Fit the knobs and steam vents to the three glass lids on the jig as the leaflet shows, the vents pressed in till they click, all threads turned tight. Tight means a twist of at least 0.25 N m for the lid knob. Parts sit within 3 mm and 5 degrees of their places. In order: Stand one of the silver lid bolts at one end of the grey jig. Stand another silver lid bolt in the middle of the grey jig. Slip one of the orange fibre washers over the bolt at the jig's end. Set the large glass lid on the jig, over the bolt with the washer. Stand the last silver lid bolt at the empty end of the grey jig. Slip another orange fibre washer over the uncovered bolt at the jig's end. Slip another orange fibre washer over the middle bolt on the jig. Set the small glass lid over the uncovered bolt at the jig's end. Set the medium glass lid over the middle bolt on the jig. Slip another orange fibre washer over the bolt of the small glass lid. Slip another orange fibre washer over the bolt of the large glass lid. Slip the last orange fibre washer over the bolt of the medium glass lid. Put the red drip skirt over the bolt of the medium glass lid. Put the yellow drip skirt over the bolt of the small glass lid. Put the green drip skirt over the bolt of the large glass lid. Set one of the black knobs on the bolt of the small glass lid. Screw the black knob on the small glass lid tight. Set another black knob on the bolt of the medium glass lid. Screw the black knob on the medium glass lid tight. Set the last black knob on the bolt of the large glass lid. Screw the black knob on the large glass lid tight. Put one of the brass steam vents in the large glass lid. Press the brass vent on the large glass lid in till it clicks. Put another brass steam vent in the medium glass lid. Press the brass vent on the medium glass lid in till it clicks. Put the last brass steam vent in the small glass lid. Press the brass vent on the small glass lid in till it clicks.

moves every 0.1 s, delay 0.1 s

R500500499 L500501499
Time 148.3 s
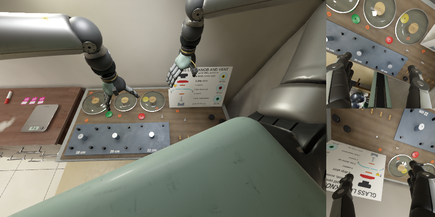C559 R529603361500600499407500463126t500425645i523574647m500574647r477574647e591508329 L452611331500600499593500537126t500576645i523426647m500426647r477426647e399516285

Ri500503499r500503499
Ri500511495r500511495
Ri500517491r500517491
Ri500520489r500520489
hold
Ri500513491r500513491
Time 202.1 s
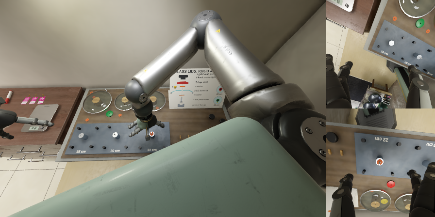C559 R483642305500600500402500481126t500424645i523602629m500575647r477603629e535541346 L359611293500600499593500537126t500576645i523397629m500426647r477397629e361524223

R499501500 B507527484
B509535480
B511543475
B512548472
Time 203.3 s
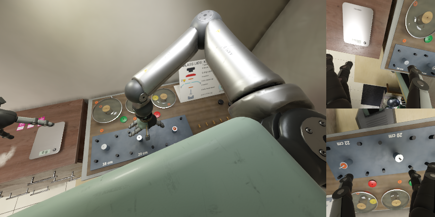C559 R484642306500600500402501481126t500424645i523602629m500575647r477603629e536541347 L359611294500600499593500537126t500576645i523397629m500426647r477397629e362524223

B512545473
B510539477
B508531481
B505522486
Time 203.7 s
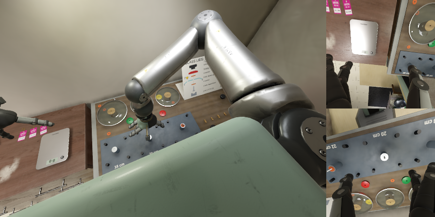C559 R484642306500600500402501481126t500424645i523602629m500575647r477603629e536541347 L359611294500600499593500537126t500576645i523397629m500426647r477397629e362524223

B503514492
hold
hold
hold
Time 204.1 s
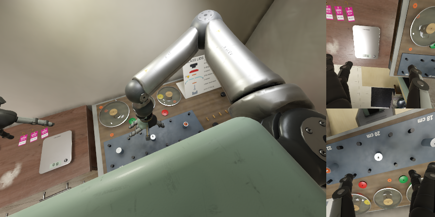C559 R484642306501600500402501481126t500424645i523602629m500575647r477603629e536541347 L359611294500600499593500537126t500576645i523397629m500426647r477397629e362524223

hold
hold
hold
hold
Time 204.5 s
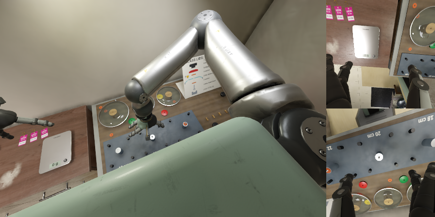C559 R483642305500600500402500481126t500424645i523602629m500575647r477603629e535541346 L359611294500600499593500537126t500576645i523397629m500426647r477397629e361524223

hold
hold
R501503500 L501503499
R501509499e500508500 L501509499e500508501
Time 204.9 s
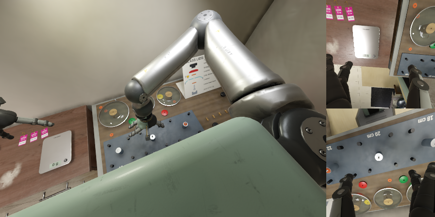C559 R483642305500600500402500481126t500424645i523602629m500575647r477603629e535541346 L359611293500600499593500537126t500576645i523397629m500426647r477397629e361524223

R501515499e501514500 L501514499e500514501
R501515500e501514500 L502514500e501515501
R501509500 L502508500
hold
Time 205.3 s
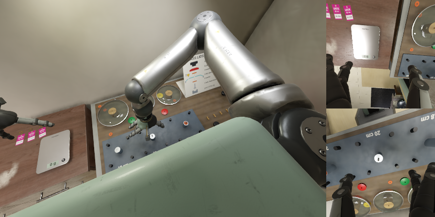C559 R483643306500600500402500481126t500424645i523602629m500575647r477603629e535541346 L359611293500600499593500537126t500576645i523397629m500426647r477397629e361524223

hold
hold
hold
R493501509500491500500t500501500m500499500 L506507508500491500500t500499500m500501500
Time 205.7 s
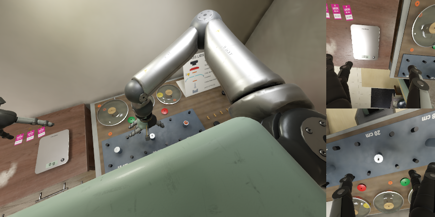C559 R483642306500600500402500481126t500424645i523602629m500575647r477603629e535541347 L359611293500600500593500537126t500576645i523397629m500426647r477397629e361524223

R484502519501481501500t500504500m500495500 L513515518499482500500t500496500m500504500
R476502528502473501500t500508500m500492500 L518522527499473499500t500493500m500508500
R472503533502467501500t500510500m500490500 L521525531499468499500t500490500m500510500
R470503534501464501500t500511499m500490499e489491496 L522527531499465499500t500489500m500511500
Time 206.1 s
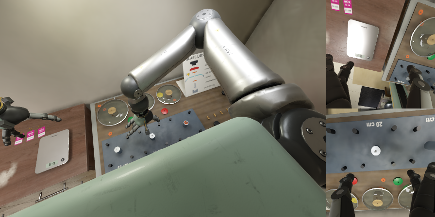C559 R477643313500600501409500458124t500428645i523602629m500570647r477603629e534540346 L363617300501600498581500558124t500572645i523397629m500430647r477397629e362524231

R471503532501464501500t500509499m500490499 L521525529500464498500t500491500m500511500
R473503530502464502500t500508499m500490499 L519523527500465498500t500492500m500510500
R475504529501464503500t500506500m500496500 L519523526500465498500t500494500m500504500
R476505529501464502500t500506500m500496500 L519525526500465499500t500494500m500504500e507515527
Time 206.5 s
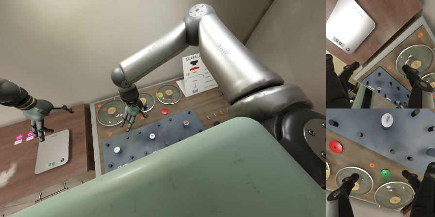C559 R464644327497600502444500417100t500439645i523602629m500557647r477603629e528537344 L372628313505600498540500592100t500561646i523397629m500443647r477397629e365529246

R475506530501464502500t500498501m500494501r500499501 L518526526500465499500t500500501i500501501m500508500r500501501e508515526
R474509529501467502500t500496500m500499500r500501500 L517528525501472499500t500484501i500504503m500534497r500504503
R474513529501471502500t500499500m500499500 L517531524501478499500t500502499i500500501m500500499r500500501
R475518528501475502500t500505500 L517534523501482499500t500499499m500493500
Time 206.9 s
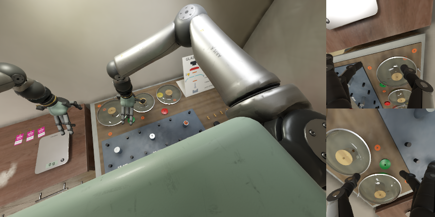C559 R452647340494600500493499400094t500440645i523602629m500552647r477603629e521537341 L380639325507600500493500600085t500557646i523398630m500454647r477398630e368536257

R476521528501479502500t500505500m500495500r500499501 L516534521501484499500t500498498i500498498m500488500r500498498
R477523527500481501500t500502500m500501500 L514534519500486499500t500499499m500493500
R480522523500484501500t500501500m500499500e474531485 L511531516501488500500t500500499m500496500
R489518513501491501500t500502500m500503500e486528491 L508523509501493500500
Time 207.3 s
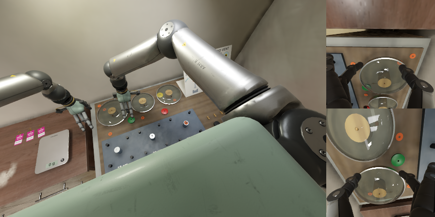C559 R441655353493600497527499404089t500444645i523602629m500550647r477602630e509544336 L387654334508600502468501595084t500553645i523398629m500451647r477398629e373547267

R499513504 L503514502
R502506500501500501500 L502506499
hold
R501501499
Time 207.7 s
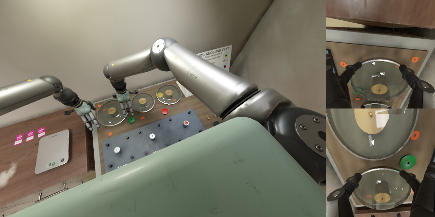C559 R438661356492600497535500406090t500445645i523602629m500553647r477602630e505552333 L389661337509600503462500593089t500554645i523398629m500447647r477398629e376552270

hold
hold
hold
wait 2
R501505500 L500506501
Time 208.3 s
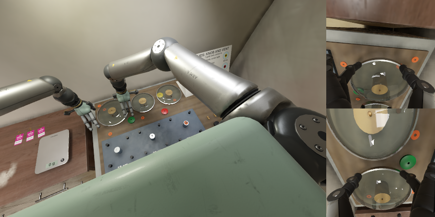C559 R438661356492600497534500406090t500445645i523602629m500553647r477602630e506552333 L388661337508600503462500593089t500554645i523398629m500447647r477398629e376552270

R501511501 L500512502
R500517501e495521495 L500516502
R500519502 L500518502
R501519500 L500519501
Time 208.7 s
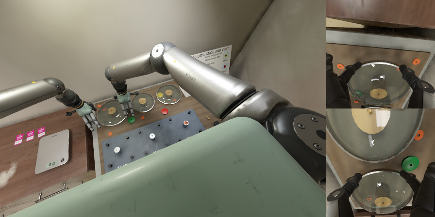C559 R438665357492600497534500406090t500445645i523602629m500553647r477602630e505557332 L388665337508600503462500593089t500554645i523398629m500447647r477398629e377554272

R500516500 L501516500500499501500
R499512498 L503512500
R497507497e495511492 L506507501
R496503497 L507503502
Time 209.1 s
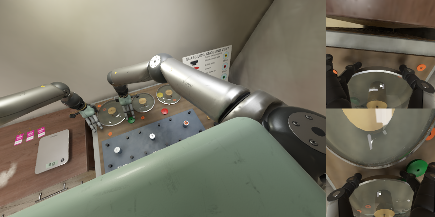C559 R437672357492600497534500406090t500445645i523602629m500553647r477602630e502563329 L388672338508600503461500592089t500554645i523398629m500447647r477398629e379559274

R496501497 L507501503
R495500496 L508500503
R494500495m500499500 L509500502
Rm500498500
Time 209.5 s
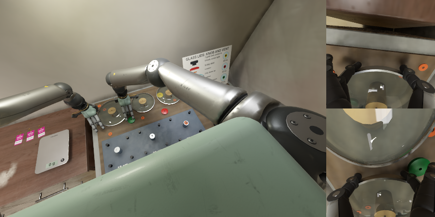C559 R436673357492600497534500406092t500445645i523602629m500555647r477602630e500566327 L389673339507600503460500592091t500555645i523398629m500447647r477398629e380560275

Rm500497500
Rt500504500m500494501 Lt500498501
Rt500507500i500498502m500489501r500498502
Rt500511500i500494505m500484501r500494505 L508499502t500497501
R496496495i500492506r500492507 L508496502
R496492495i500493506r500493506 L508492502
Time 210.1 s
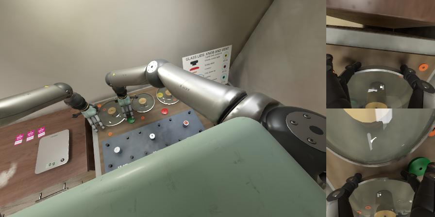C559 R436673357493600497533500406092t500446645i523601631m500555646r477601631e500566327 L389673339507600503460500592092t500556645i523398629m500446647r477398629e380560274

R498483495i500494505r500494505 L510484502t500494500i500500501m500509500r500500501
R502475494i500493505r500494504 L514476501t500486500i500502502m500521499r500502502
R508466493 L520466501501502499500t500478499i500505505m500532497r500505505
R514462492 L527461500t500480500i500506505m500529498r500506505e496475500
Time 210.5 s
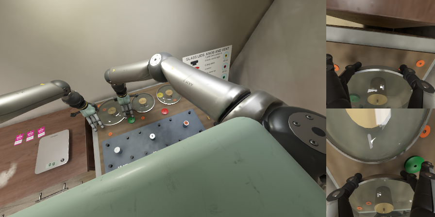C559 R437667356493600497533500406091t500446645i523593637m500554647r477594637e504561331 L391668338507600503460500592090t500555645i523397629m500448647r477397629e379556273

R523464490m500486501r500493504 L537464498500502499500t500487501i500506505m500519500r500506505
R532472487t500509501m500489501r500493504 L547472496t500492500i500506505m500513499r500506505
R541483485500499501500t500508501m500490501r500493504 L556483495t500491500i500506505m500509500r500506505
R545493484t500507501i500505497m500492501r500493504 L560493494500503499500t500493500i500507505m500506500r500507505
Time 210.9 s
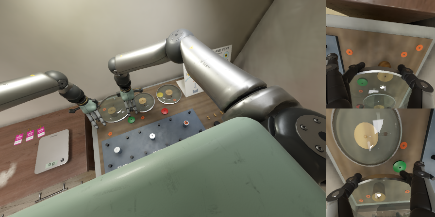C559 R449654354493600498533500406090t500445645i523584643m500553647r477591638e520549341 L402654336507600503461500592078t500551645i523404635m500455647r477404635e376547271

R547498484499499501500i500506496m500493500r500493504 L562498494t500494500i500504503m500504500r500504503
R547498485i500507496e547491511 L563498494i500500499r500500499
R547498485500499502500t500510500m500490500r500493504 L563498493t500495500m500504500
R546497484500499502500i500503498 L562498493t500496500i500496497m500504500r500497498
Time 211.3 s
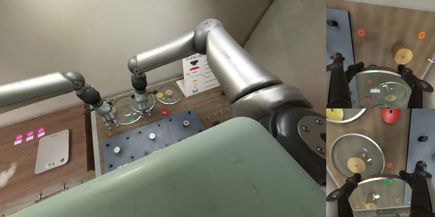C559 R472653349493600497532500405091t500443645i523587641m500552647r477589639e542546347 L424653332507600503462500592079t500550645i523409638m500453647r477407637e381548276

R547498484t500509501m500493501 L563499493501503499500i500493495m500503500r500496497
R547498484499499501500t500507501m500495501 L564498493t500496500i500492494r500495496
R547498485500499501500t500506501i500502498m500497501r500496502 L563498493i500494495m500503500r500495496e533502527
R546498485500499501500i500504497m500497500r500499501 L563498493500502498500t500497500i500496496m500503500
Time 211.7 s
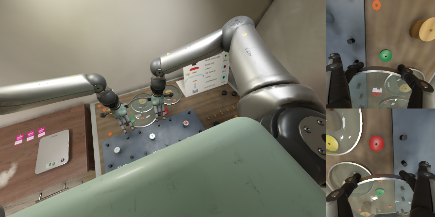C559 R492653345492600497531500405091t500443645i523590639m500552647r477588639e565545348 L444653328507600503463499593080t500550645i523406637m500453647r477406636e389551285

R546498485t500510501i500503498m500492500r500499501 L563498492500503498500r500496497
R547499484500499501500t500513501i500497502m500488500r500495503e548496484 L563498492i500495496m500503500r500497497
R546498485m500487500e546495481 L563498492
R545498485500499501500i500496502m500488500r500493504e551504475 L563498492r500498498
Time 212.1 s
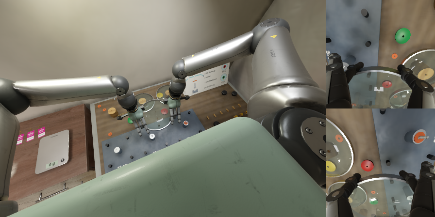C559 R518653339492600497529500404091t500443645i523593637m500552647r477590639e587544342 L469653323507600503464500593080t500550645i523405636m500452647r477402633e403553294

R546498485t500510501i500496502m500491501r500493504e553510469 L563497492501502498500r500500499
R547499484t500508501i500496502m500494501 L564498491
R545498485t500507500i500496502m500496500r500494503 L563496492
R545500485500499500500t500507500i500498501m500497500r500497502 L562499491500502499500
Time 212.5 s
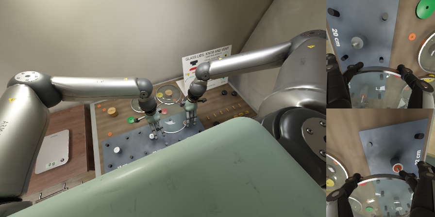C559 R540653334492600497528500404091t500443645i523587641m500552647r477588640e611547327 L492653319507600503465500594080t500550645i523400632m500452647r477402632e421556301

R542502486t500509501m500494500 L559501492r500499500
R537505487r500497502 L554505492r500498500
R521512490t500507501i500501499m500495500 L537511495r500499500
R503518493i500502499m500496501r500498501 L520516498
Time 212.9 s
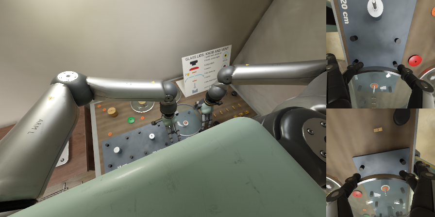C559 R562654330492600497527499404092t500443645i523585642m500552647r477589639e628550307 L513655315506600502466500594080t500550645i523400632m500452647r477400631e440559304

R493517495i500503498m500496500r500499501 L510516501
R491512496i500503498m500497500r500499500 L507512502
R492506495t500510501i500501499m500492500r500498501 L509506500501501498500
R493502495t500511501i500497502m500489501r500495503e499503501 L510500500
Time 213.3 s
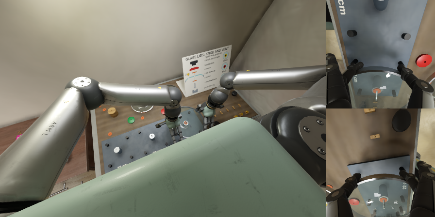C559 R565661329493600497527499404092t500443645i523587640m500552647r477590639e628551306 L516662314507600502466500594080t500550645i523400632m500451647r477403634e444564303

Ri500495503m500490501r500493504 Le505495501
Rt500509501i500494503m500492501
Ri500495503m500493500r500493504
Rt500510501i500496502m500491500r500493504
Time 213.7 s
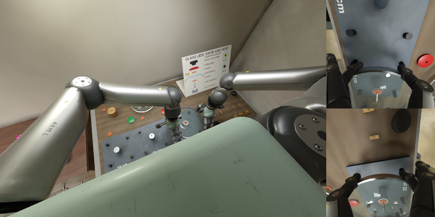C559 R565662329493600497527499404091t500443645i523584642m500552647r477588640e628552306 L516662314507600503466500594081t500550645i523400632m500451647r477403634e444563303

Rt500511501i500497502m500490500
Ri500497501 L508498500
Rt500509500m500493500r500493504
R489501495t500512500i500499500m500490500 L506500500
R488503494t500512501m500489500 L505502499
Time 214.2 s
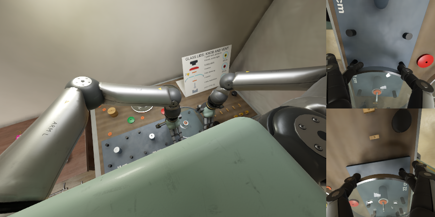C559 R565662329493600497527499404090t500443645i523578645m500551647r477588640e628552306 L516662314507600503466500594080t500550645i523400632m500451647r477403634e444563303

R488504494r500493504 L505503499
R488504494 L505504499
R489504495 L506503499
R490503495 L508501500
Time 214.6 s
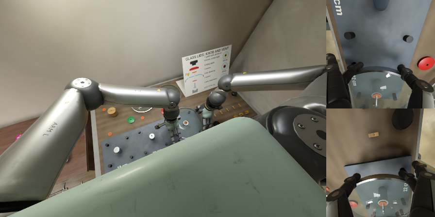C559 R563664329493600497527499404090t500443645i523578645m500550647r477587640e627553308 L515665314507600503466500594081t500550645i523400632m500451647r477403634e443564303

R491502496 L508501500
R491502496 L509501500
R491502496 L509502500
R491503496 L508502500
